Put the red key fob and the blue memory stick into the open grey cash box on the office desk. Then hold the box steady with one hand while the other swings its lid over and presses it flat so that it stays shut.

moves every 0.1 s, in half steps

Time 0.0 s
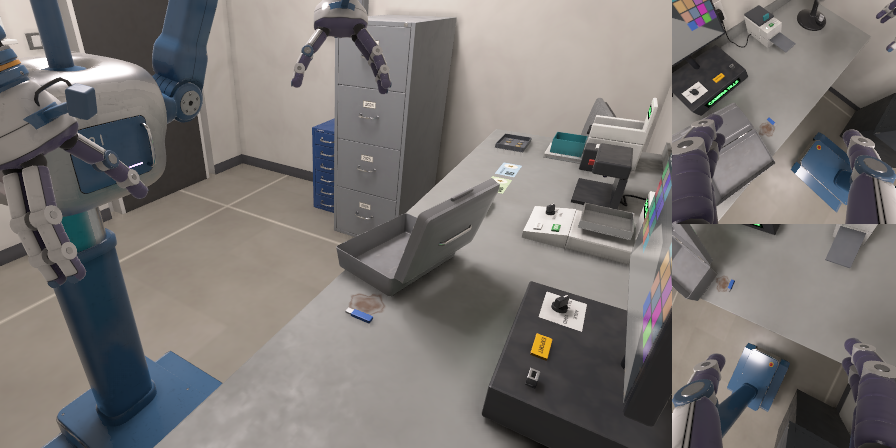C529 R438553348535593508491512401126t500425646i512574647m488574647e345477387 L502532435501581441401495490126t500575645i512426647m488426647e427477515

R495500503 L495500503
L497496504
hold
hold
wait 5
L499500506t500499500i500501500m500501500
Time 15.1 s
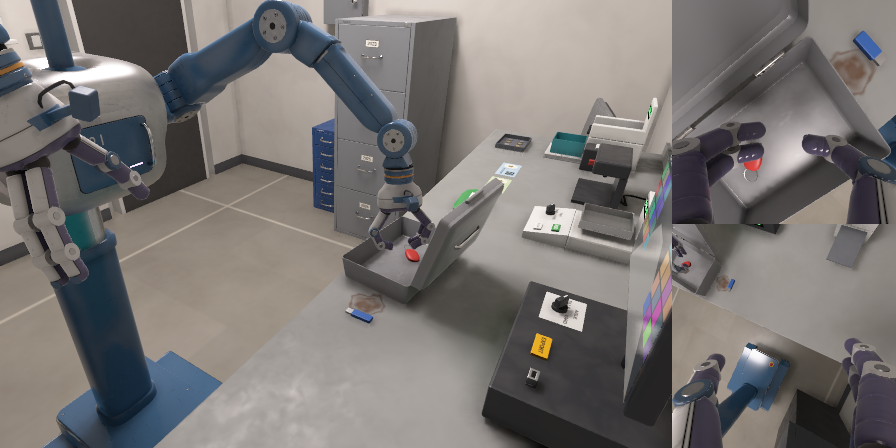C529 R438553349535593508491512401126t500425646i512574647m488574647e346477387 L536620444508598481402505482036t500526629i512474631m488473630e467512487

L448470419475496494500t500500499i500502499m500501499
L446476419479494493500t500499500i500501500m500502500
L440484416483492491500t500499500i500502500
L438500417487490490500t500498501i500500501
L435514421494488489500t500499500i500502500
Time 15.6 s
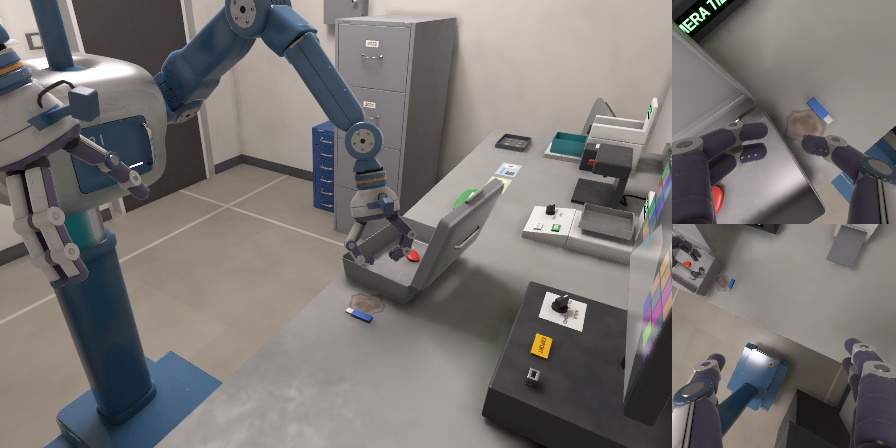C529 R438553349535593508491512401126t500425646i512574647m488574647e346477388 L522614420518592465404509475033t500526629i512477631m488476630e456505475

L438538428498488490500t500501500i500500499
L447558439502488490500t500499500i500500499
L465564462501492494500i500499500
L484554483t500499500
L492532499
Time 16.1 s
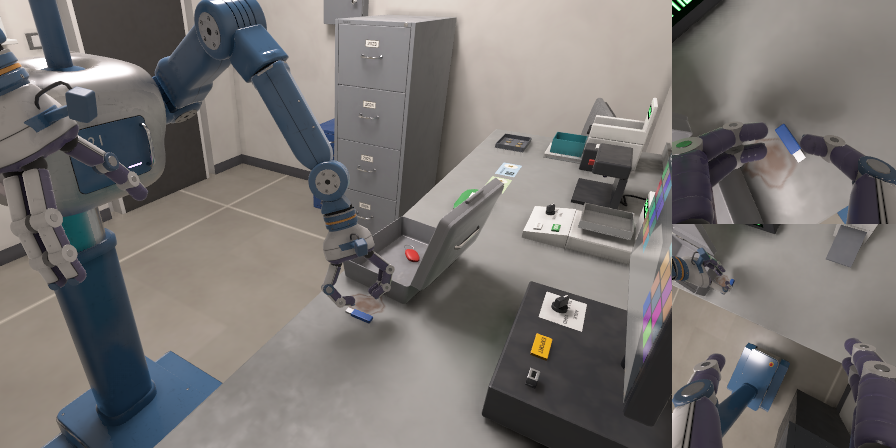C529 R438553348535593508491512401126t500425646i512574647m488574647e346477387 L514627406528591468407517467031t500524630i512477630m488476630e449512458

L491512505498500500500
hold
L489498504
hold
L489502506
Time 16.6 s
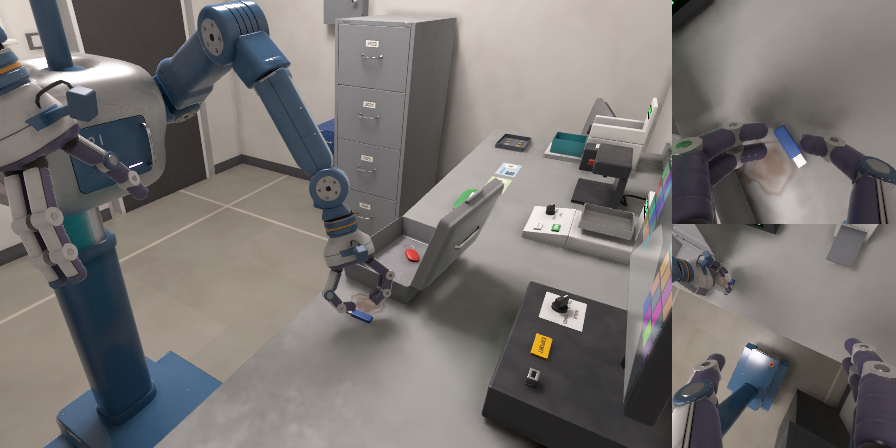C529 R438553348535593508491512401126t500425646i512574647m488574647e346477387 L514629406528591468407517467031t500524629i512477630m488476630e449513457

L489516506498502500500
L487530504498504500500
L487536504
L487530506
L487522508
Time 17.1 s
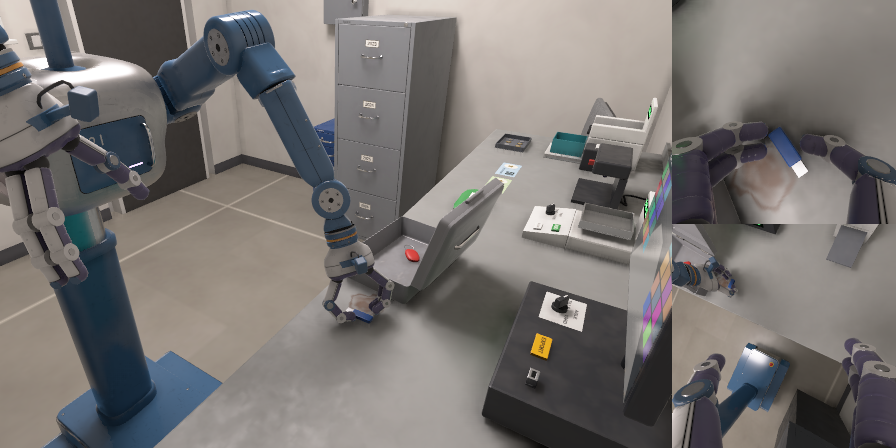C529 R438553348535593508491512401126t500425646i512574647m488574647e346477387 L514635406527590467407517468031t500524629i512477630m488476630e452518456

L487514508
L487508508
hold
hold
Lt500497501i500505500m500505500
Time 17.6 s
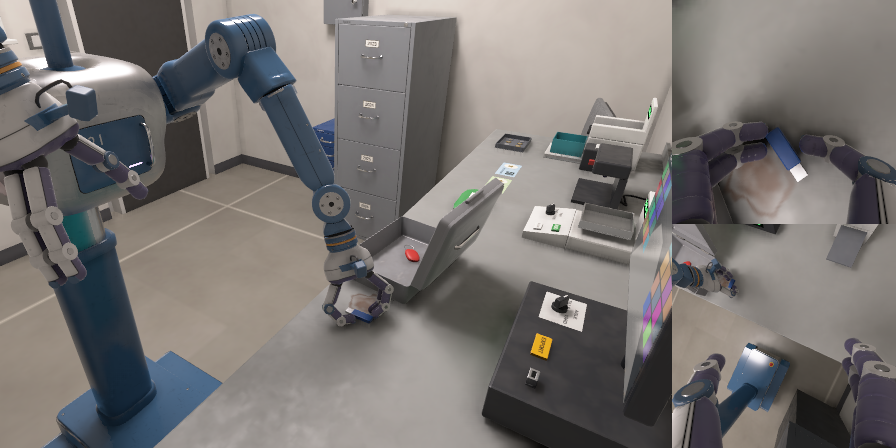C529 R438553349535593508491512401126t500425646i512574647m488574647e346477387 L514636406527590467407517468030t500523628i512477630m488476630e452519456

hold
Li500505500
Lt500498501i500505500m500505500
Lt500498501i500505500m500505500
Lt500498501i500505500
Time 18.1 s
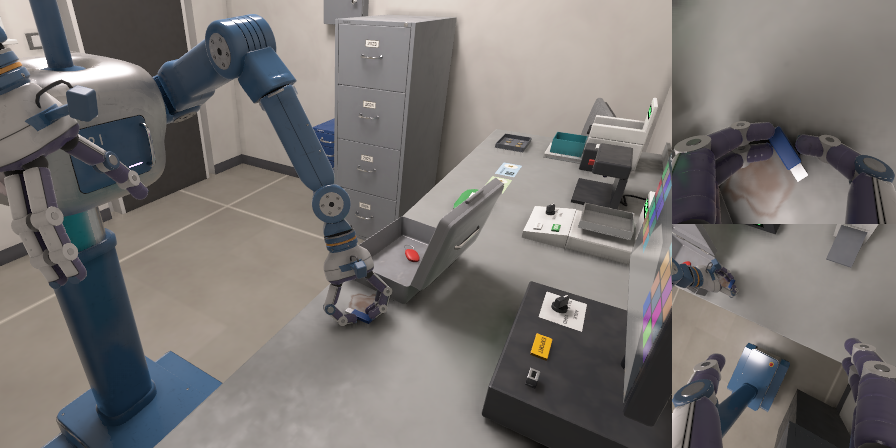C529 R438553349535593508491512401126t500425646i512574647m488574647e346477387 L514637406527590467407517468020t500520628i512484631m488483630e452519456

Lt500497501i500505500m500505500
Lt500497501i500505500
Lt500497501i500505500m500504501
Lt500501501i500505500m500500501
Li500505500
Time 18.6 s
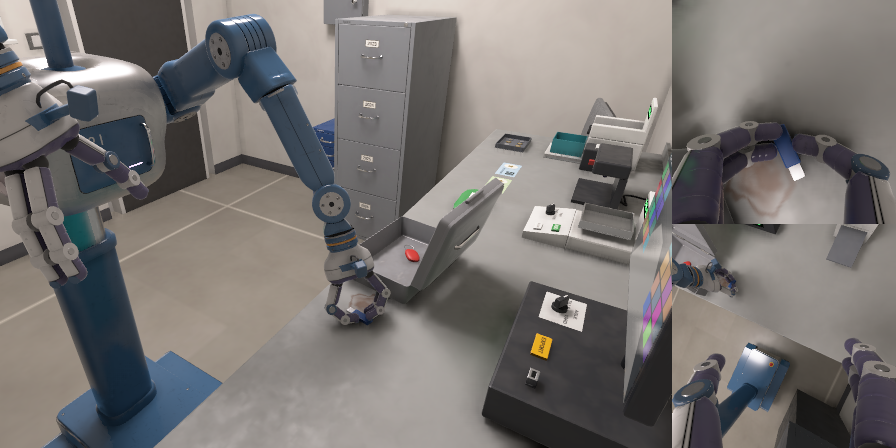C529 R438553349535593508491512401126t500425646i512574647m488574647e346477387 L514636406528590467407517468011t500517629i512491631m488486630e452519456

Li500505500
Lt500498500i500500499m500501500
Lt500496499i500500499m500503499
Lt500494497i500501498m500504498
Lt500495498
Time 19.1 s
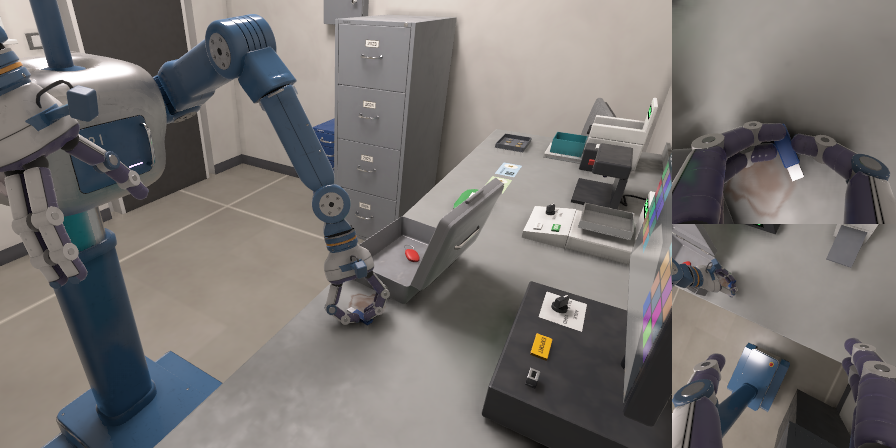C529 R438553349535593508491512401126t500425646i512574647m488574647e346477387 L514637406528590467407517468009t500516629i512494629m488486630e452519456

L487504508i500502499m500506498
L487496508m500505499
L487486508
L489472506m500506498
L489464506t500498499i500499501m500505498
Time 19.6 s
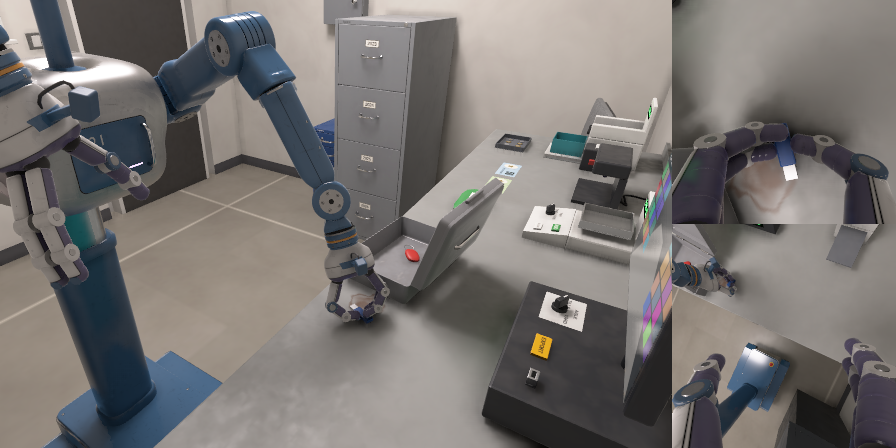C529 R438553348535593508491512401126t500425646i512574647m488574647e346477387 L514634406528590467407517468007t500515629i512496628m488486631e451517457

L487472508t500499500m500504499
hold
Lt500498499
Lt500497499i500500501
L489500504
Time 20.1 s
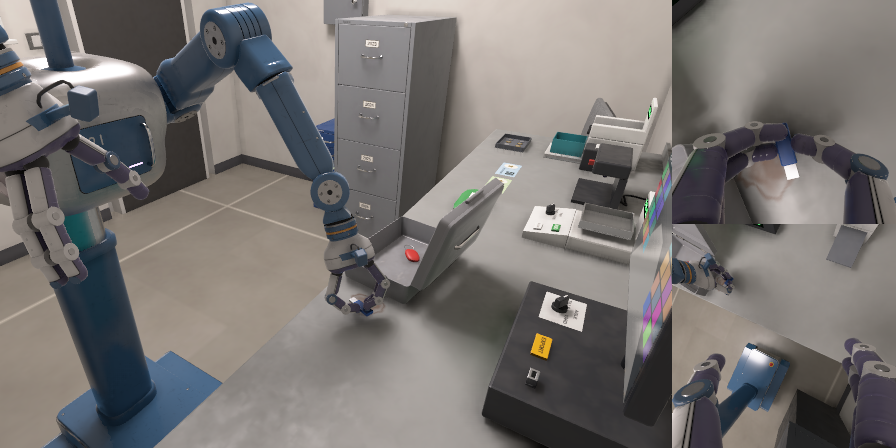C529 R438553349535593508491512401126t500425646i512574647m488574647e346477387 L514631406528590467407517468008t500515630i512495629m488487631e450514457

hold
L491488509498502500500
L500470516496506499500
L512448528494510499500
L522432542494512499500
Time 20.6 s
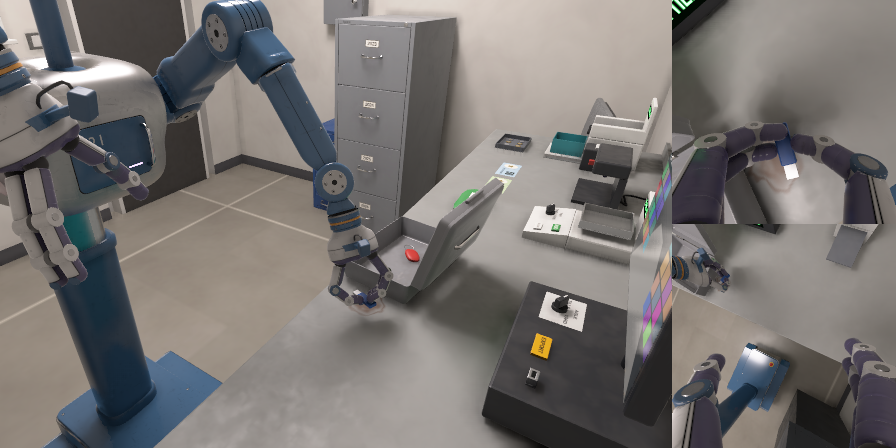C529 R438553348535593508491512401126t500425646i512574647m488574647e346477387 L516625408527590465406517471008t500515630i512495630m488487631e451511461

L533430560494514501500
L543446572494514499500
L552470581494514499500m500505498
L554496583496514499500i500501499
L552520583500512500500t500496498
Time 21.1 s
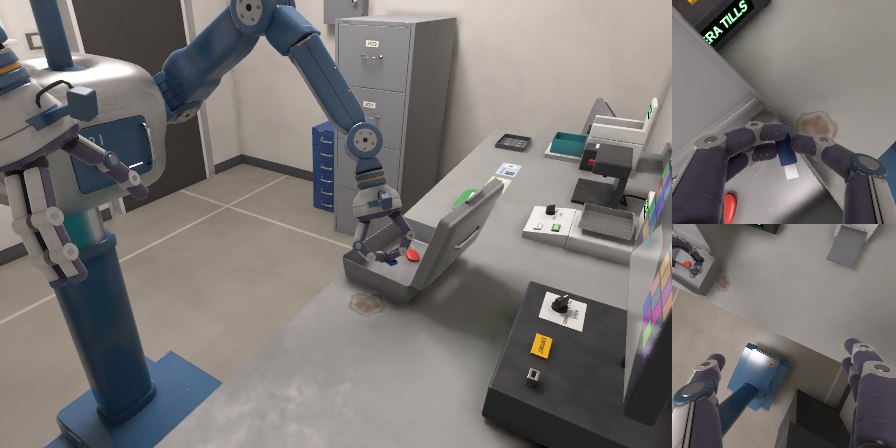C529 R438553349535593508491512401126t500425646i512574647m488574647e346477387 L528614425522588458403516482008t500515630i512495630m488487631e461505484

L543546576506508499500t500497498
L529562561508506499500
L514566541508504499500m500505497
L505558523
L500546510502500498500i500500501m500505498
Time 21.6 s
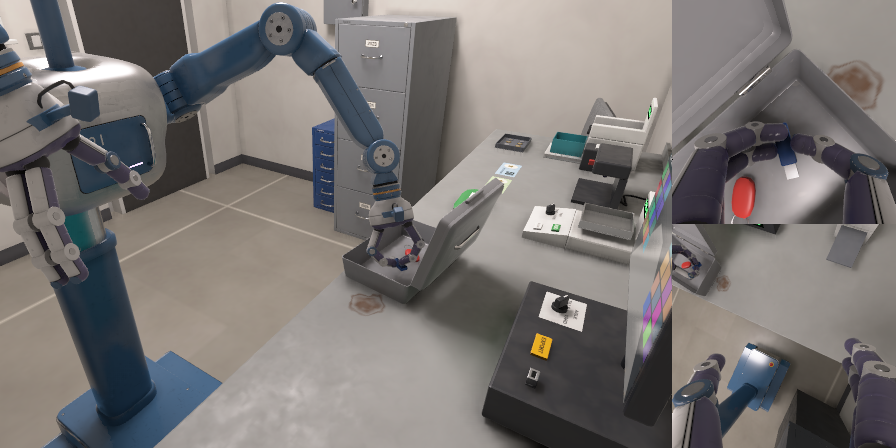C529 R438553349535593508491512401126t500425646i512574647m488574647e346477387 L535628438519590460402516488007t500515630i512495629m488487631e470516491

L497534506
L495520503t500497499
L495510503t500499500m500502499
Lt500501500i500500499m500500499
Lt500502500i500498500m500498500
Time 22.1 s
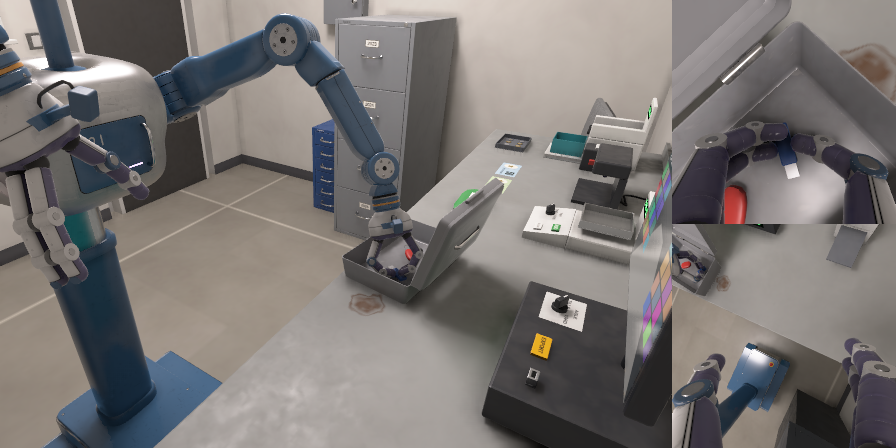C529 R438553349535593508491512401126t500425646i512574647m488574647e346477387 L535635439520590461402517488008t500515630i512495630m488487631e472520490

Lt500504500i500495500m500495500
Lt500510500i500484501m500489500
Lt500507500m500493500
Lt500504499i500488500
Lt500500499m500499499
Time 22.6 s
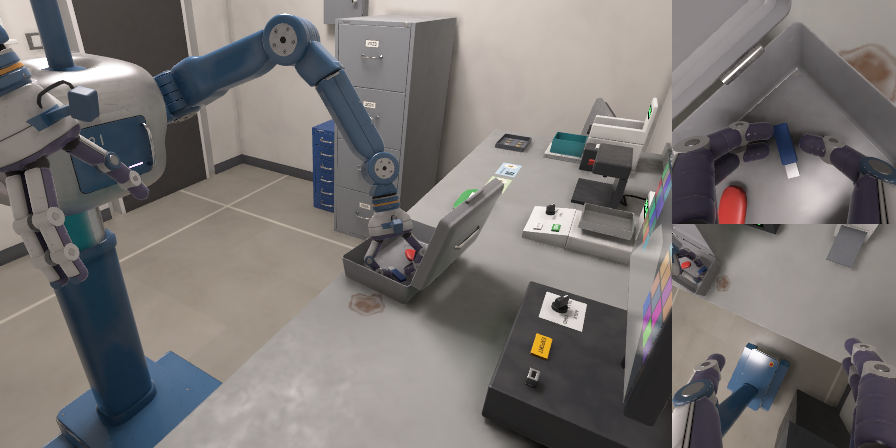C529 R438553349535593508491512401126t500425646i512574647m488574647e346477387 L535634439520590461402517488028t500524630i512481630m488478631e472520490

Li500497500
hold
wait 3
Rt500495498i500505498m500505498
Rt500486491i500515492m500515492
Rt500478484i500523486m500523486
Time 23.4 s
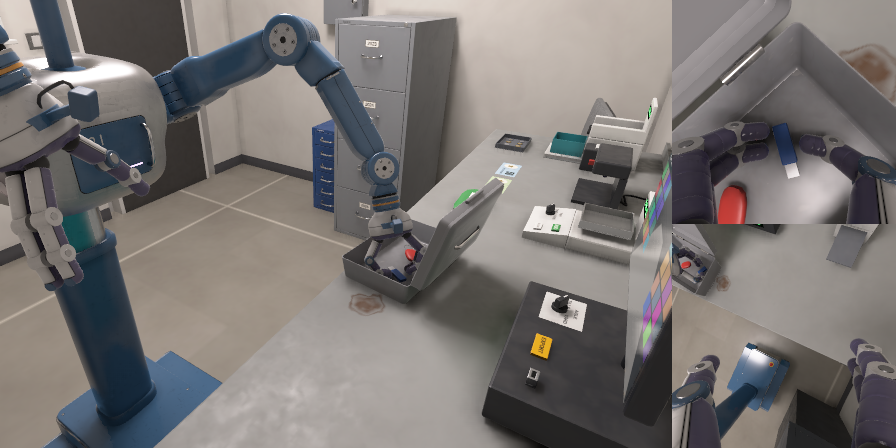C529 R438553349535593508491512401126t500417641i512582643m488582643e346477387 L535634439520590461402517488029t500523629i512478630m488478630e472520490

Rt500477482i500523484m500523484
Rt500485487i500516488m500516488
hold
hold
hold
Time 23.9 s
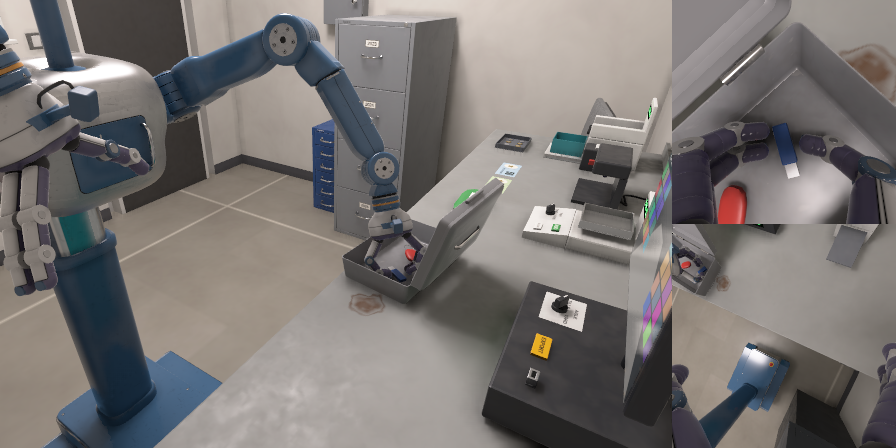C529 R438553349535593508491512401126t500399626i512601629m488601630e346477387 L535634439520590461402517488029t500523629i512478630m488478630e472520490

R512508512503494494500 L497474504
R533522523507488491500 L497446506500504498500
R555538535512480486500 L500414514501510494500
R568548543515476480500 L501400522502518490500
R575556548516474478500 L508390524502524486500
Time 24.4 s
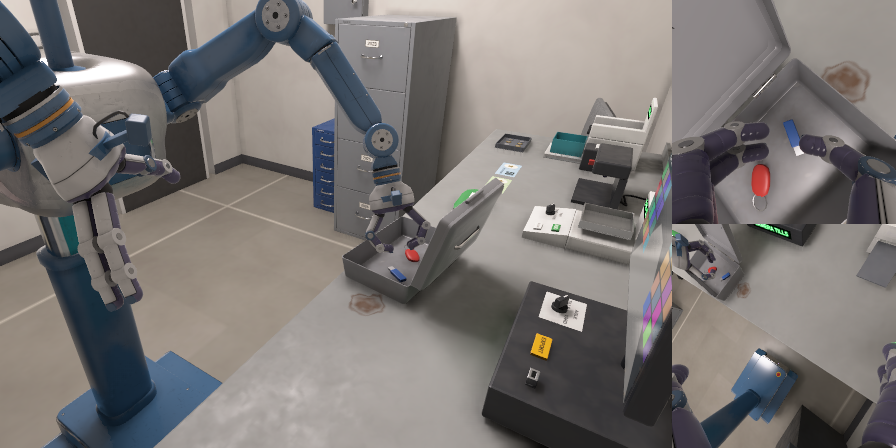C529 R451562356542588522508521402126t500399626i512601629m488601629e355479386 L535617441521589460402522497029t500523629i512478630m488478630e468510496

R575558550516474478500 L515388521505526483500
R575560552514476478500 L524388516509526481500
R573564554512476478500 L531388509514526478500t500506500i500494500m500494500
R569564553510478477500 L536396504520524477500t500512505i500482511m500482511
R568564555510478477500 L538404500524520477500t500516513i500483514m500483514
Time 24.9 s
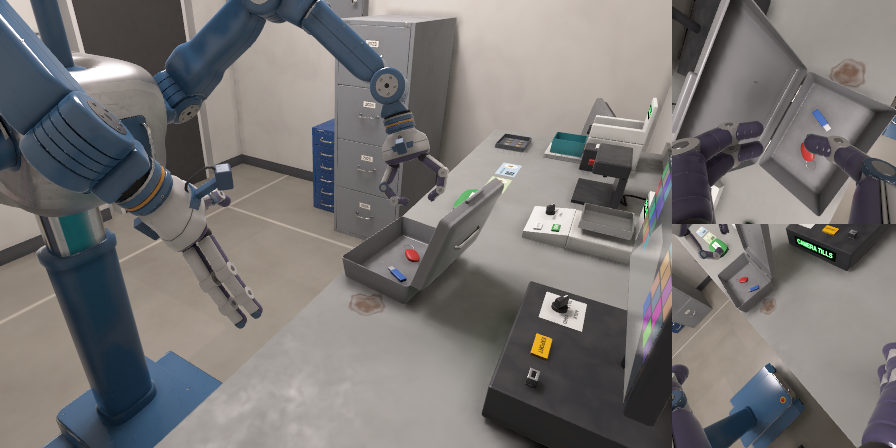C529 R470578370550577540532527409126t500399626i512601629m488601629e376486386 L544590443528589464410538523047t500531632i512468637m488467637e460499502

R568566557508478477500 L543416497528518478500t500516514
R566566559506478477500 L544432491527516480500i500493505m500494505
R563570562508480475500 L547448487531516481500i500497502m500497502
R563570564508480475500 L547462483533514481500t500502501
R561568564508482473500 L546480479535512483500t500500499
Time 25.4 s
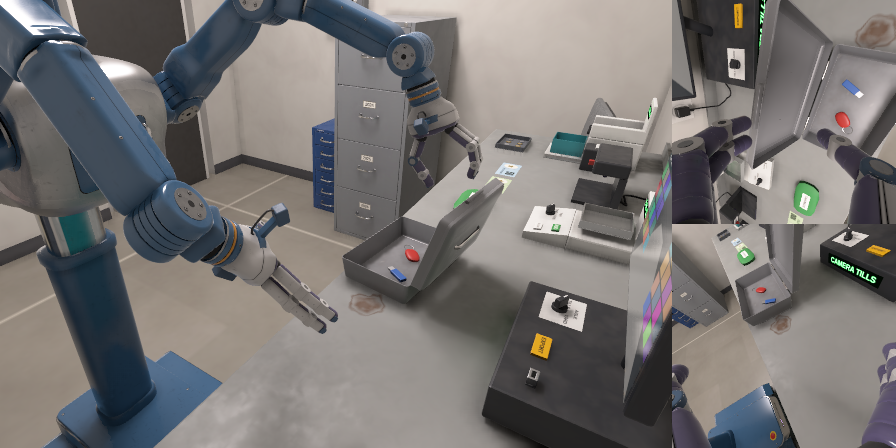C529 R485593383554566553551525417126t500399626i512601629m488601629e396501388 L555576441538591481421542544071t500545645i512457645m488457645e459500490

R560568568509482471500 L538504480537512485500t500499499
R558570570509484469500 L527532484538512492500
R555570573509484467500 L518548491539512494500
R551566575511486465500 L507554497533510497500
R547566578514488464500 L493556505528508500500
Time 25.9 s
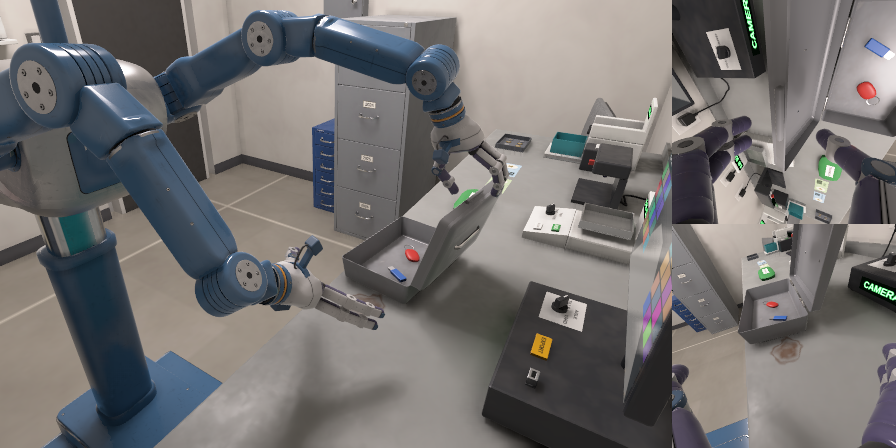C529 R502612402560544566568514428126t500399626i512601629m488601629e411523390 L567581435546589506430532564070t500544644i512457645m488457645e465517475

R540564579516490462500 L480546513
R534562580516492462500
R530558580516496462500
R528554581513498466500 L466530521505500507500
R525544571510498477500 L466532521
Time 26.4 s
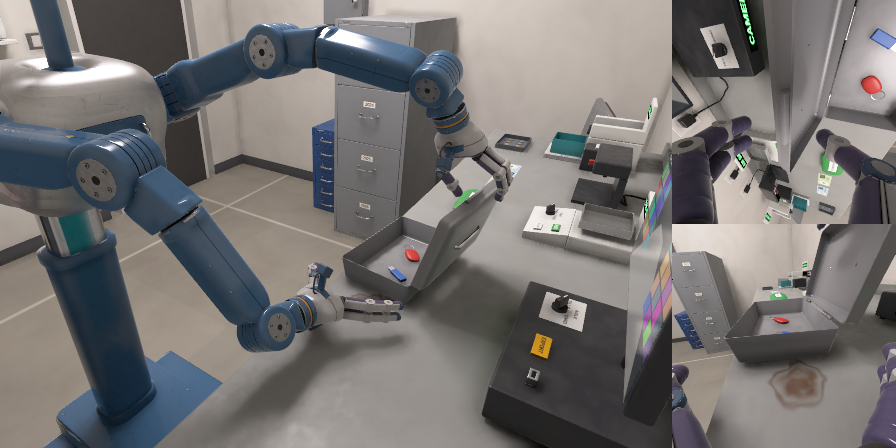C529 R512627421566516574574501433126t500399626i512601629m488601629e419552393 L568581434547588509431530566070t500544644i512457645m488457645e466522472

R522530556506500487500
R509512534
R497498518
hold
R489492506
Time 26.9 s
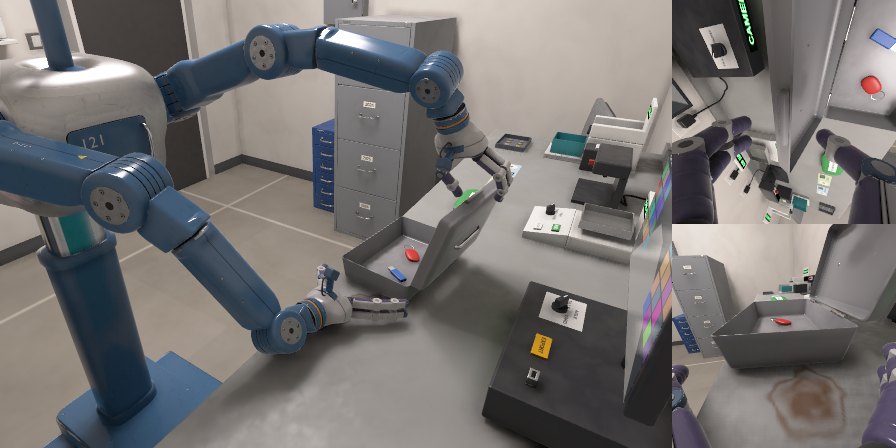C529 R515631426566513574574500433126t500399626i512601629m488601629e419563396 L568582434547588509431530566070t500544644i512457645m488457645e466522472

hold
hold
L466534521
R489492508 L464534523
hold
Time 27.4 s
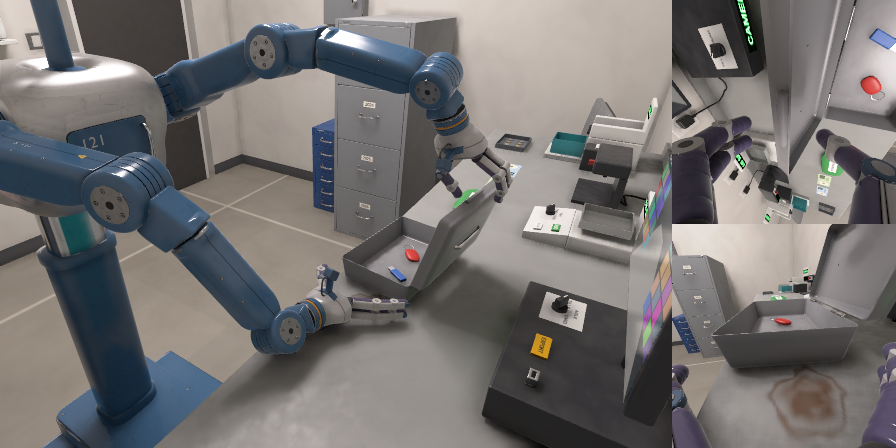C529 R515631426567513573574500433126t500399626i512601629m488601629e419562396 L568582434547588509431530566070t500544644i512457645m488457645e466522472

hold
hold
hold
R498492516502498500500 L466544521505498507500
R504494525 L464552523
R509496532500496500500 L464562525505498507500
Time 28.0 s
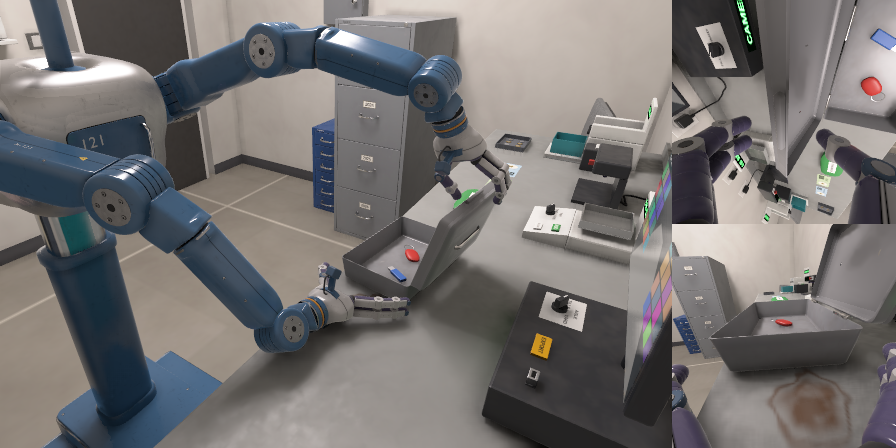C529 R517631428566513574575501433126t500399626i512601629m488601629e419564397 L567584435547588509431530565070t500544644i512457645m488457645e466521472

R509494532500496500500t500506505i500493504m500493504 L464566525503498507500
R506488529500496500500t500512510i500487508m500487508 L466568525
R499486522t500511510i500487508m500487508 L466558521
Rt500510509i500488508m500488508 L469550519
Rt500511508i500502499m500488509 L469542517
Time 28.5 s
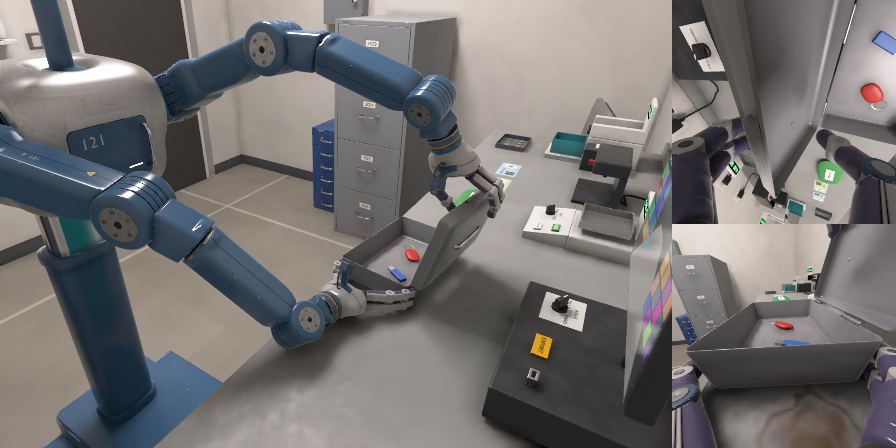C529 R522631432564513575576500435126t500409635i512591636m488589637e418572399 L567591436547588509430531564070t500544644i512457645m488457645e466521472

Rt500502501i500498501m500499501 L471536520
Rt500503501i500496502 L471530520
Ri500494503m500499499
R480488509502498498500t500502501m500498500
hold
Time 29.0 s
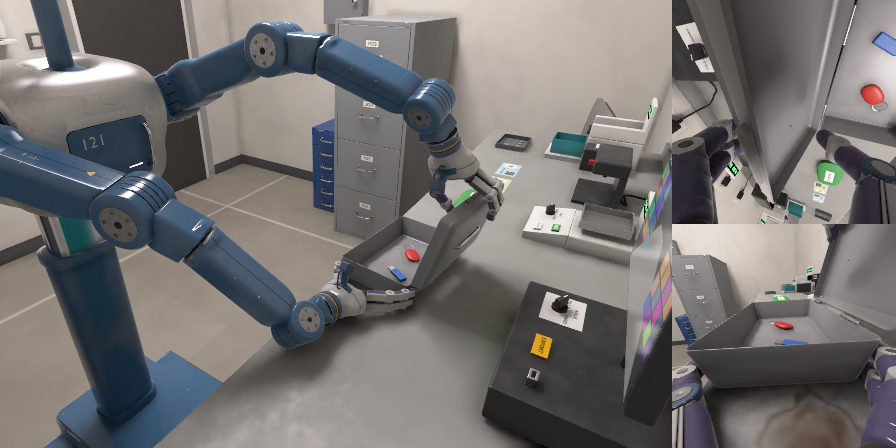C529 R522631432564513576576500435126t500411636i512590636m488587638e418572399 L567592436547588509430531564070t500544644i512457645m488457645e466521472

hold
hold
R476486510500500500500
hold
L468520521503498505500t500495494i500505494m500505494
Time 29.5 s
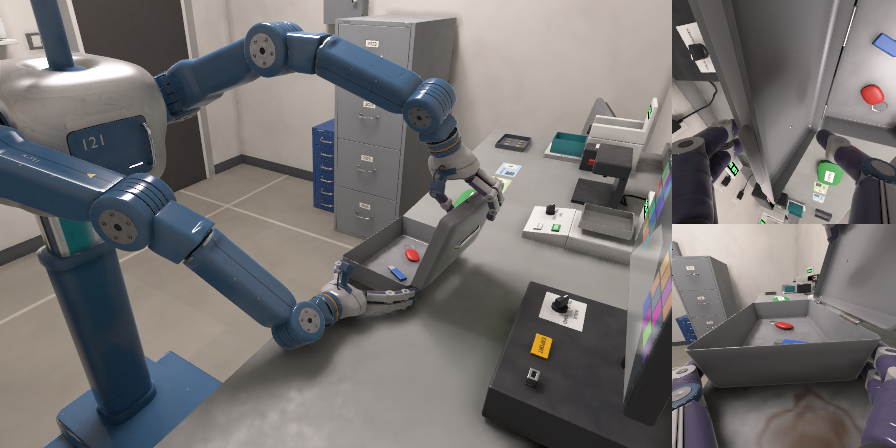C529 R522631432564513576576501435126t500411636i512590636m488587638e418572399 L567592436547588509430531565070t500544644i512457645m488457645e466521472

L461506528502494500500t500493500i500505500m500505500
L456494538500492498500t500499498i500503495m500504495
L455488542499490496500t500497499i500501500m500502500
L450488549499486494500t500490497i500508498m500510498
L443490554499484492500t500480495i500513498m500515498
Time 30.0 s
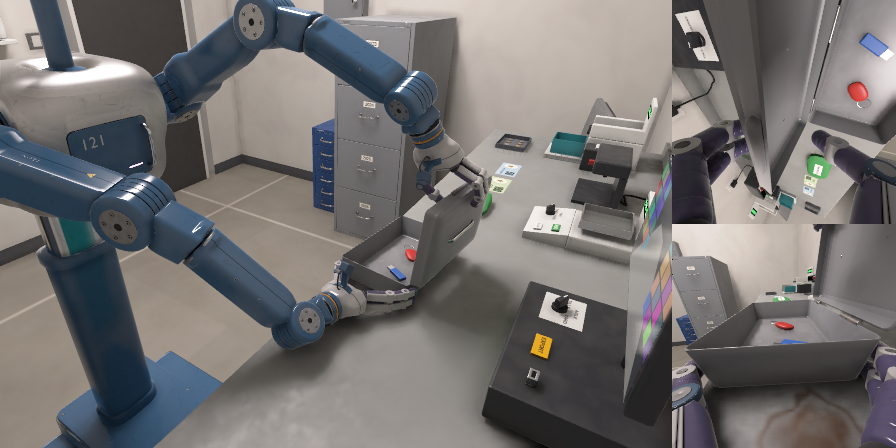C529 R522631432564512576576501435126t500411636i512589636m488587638e418572399 L560589442550586511427535559057t500536640i512463641m488461642e460508477

L445486552500484490500t500482495i500514497m500516497
L454480546498484490500t500490496i500509497m500510497
L461482541499486492500t500499499i500502499m500503498
L464492535499486492500t500504500i500498499m500498499
L462510539499486492500t500505501i500496500m500496500
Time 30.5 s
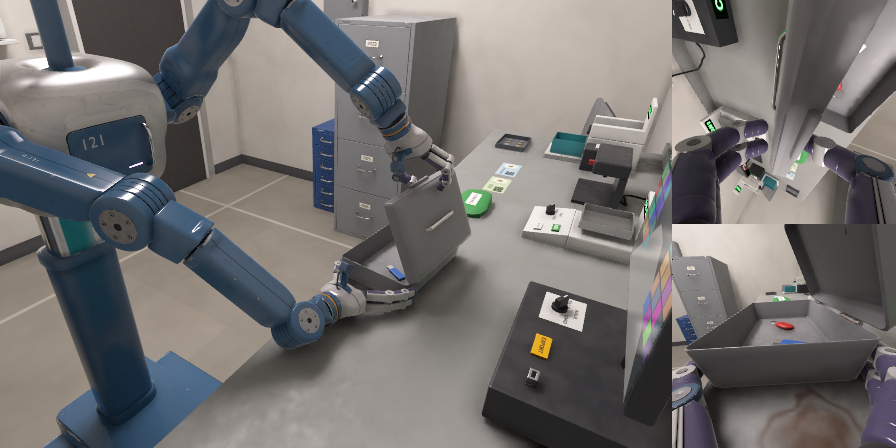C529 R521631432564512576576501435126t500410636i512589637m488587638e418572399 L549586452555582516424542549030t500522636i512475638m488475638e452496483

L455532544499484494500t500505500i500496500m500496500
L454550547499482494500t500516501i500488500m500488500
L456560546495480493500t500517501i500489501
L461564542493480493500t500516501
L466564537491482493500t500509499
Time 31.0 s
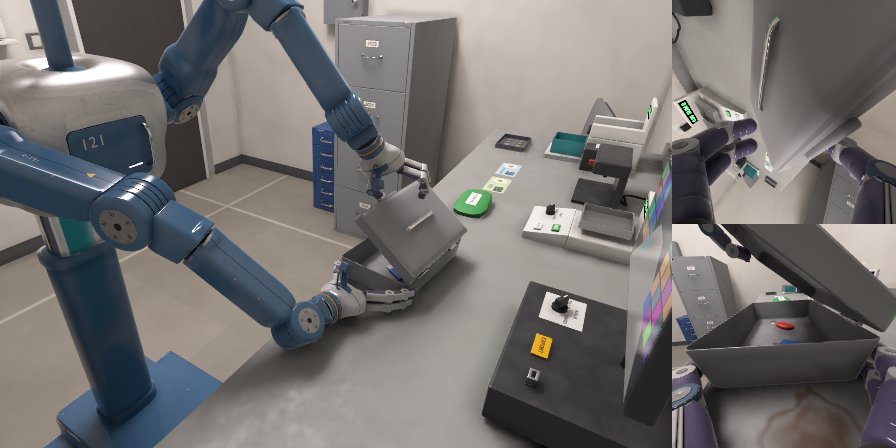C529 R521631432564512576576500435126t500410636i512589637m488587638e418572399 L539599462557579522420548536061t500541638i512463639m488464638e452495484

L471564532489484492500t500504499
L475562529489484492500t500500499
L478556527489486494500t500497499
L478544525487486494500t500495499
L478534525485486492500t500495499
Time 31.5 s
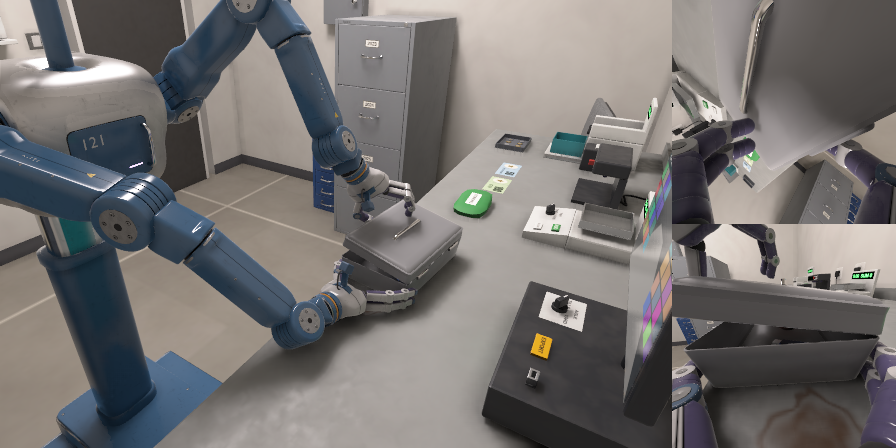C529 R521631432564512576576500435126t500410636i512589637m488586638e418572399 L533614468559578522419556521066t500545637i512462639m488462638e457500485

L480530527483486491500t500494500
L480526525483488491500
L482520526481488491500t500495500
L484514522481490491500t500495500
L487510516483492491500t500499501
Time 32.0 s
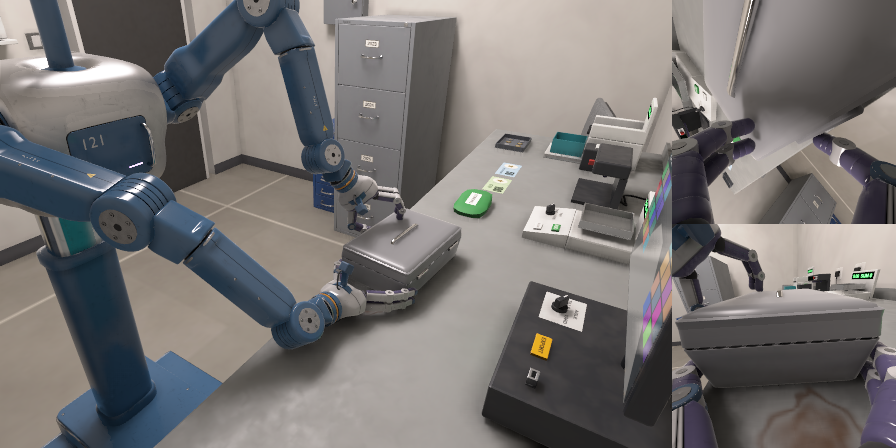C529 R521631432564512576576500435126t500410636i512589637m488586638e418572399 L530620472563576516423563504060t500539637i512462639m488462638e461502491

L490510511489494494500
Ri500498502 L493516509
L495516507t500501500
L495514507502500502500i500503500
Li500505500
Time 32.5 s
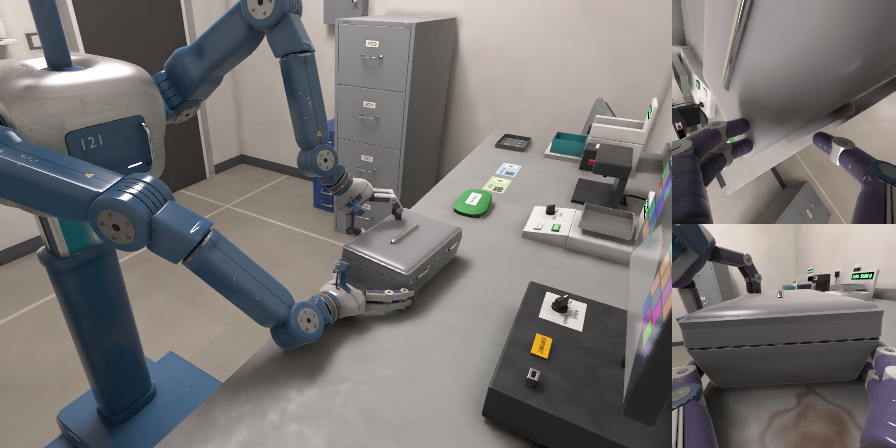C529 R521631432564512576576500435126t500411636i512590637m488587638e418572399 L529622473566574513426567498064t500539638i512457639m488460638e463504492

Li500507500m500503501
Li500508500
Li500509500m500504501
Ri500496502m500498502 Li500511500m500505501
Rt500501501i500498501m500499501 L496504510i500512500
Rt500499500i500500501m500499500 L494498511i500513499m500506500
R479488507t500498498i500502498m500502498 L492486515i500513499m500506500
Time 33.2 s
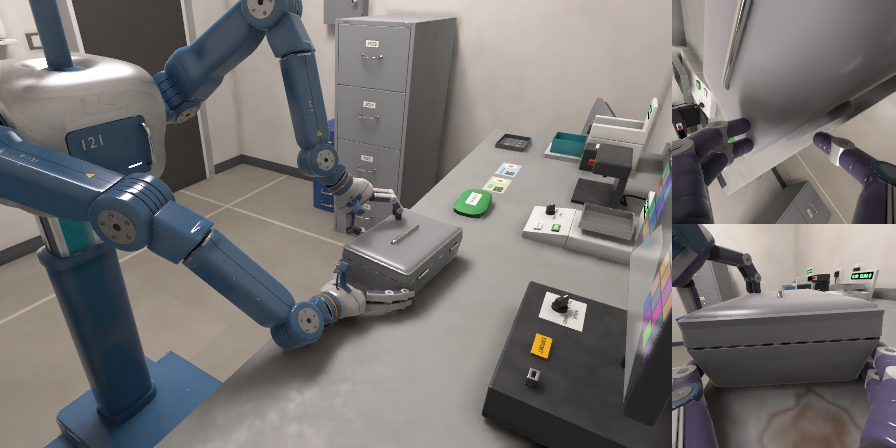C529 R521631432564512576576501435126t500410636i512591636m488587638e418572399 L529621473566574513425567498063t500539638i512459639m488461639e462504492

R473488502t500496496i500504496m500505496 L489472519
R467488493500500500500t500490491i500511492m500513492 L487460528t500504506i500504507m500496506
R458484481t500489491i500512492m500513492 L485456544i500493508m500494506
R452480472500500502500t500492493i500508495m500510494 L481458558i500490506m500493505
R449476466500500502500 L482462566t500501502i500492501
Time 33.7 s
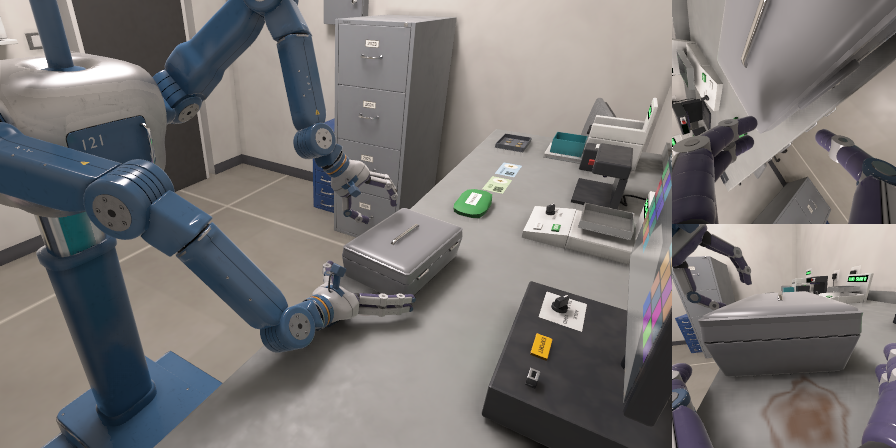C529 R517629426565512575576499435126t500399627i512603628m488601630e419564397 L526613480565575513425566498066t500543643i512462646m488458645e460498509

R449478466 L484466564
R456482471 L487472557502498500500
R469486481 L490480541
Ri500499501
R491494503
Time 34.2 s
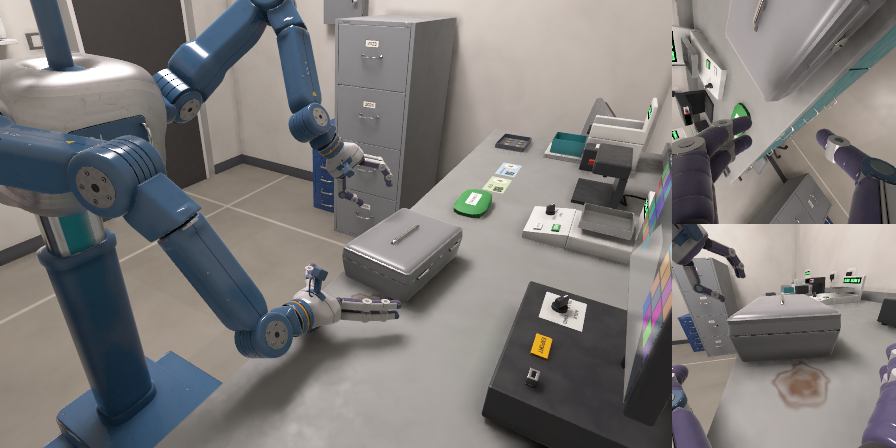C529 R510626419565513575575500434126t500398626i512603628m488602629e418555392 L523607490565575513425566498070t500544644i512457645m488457645e457502533

hold
hold
hold
hold
hold
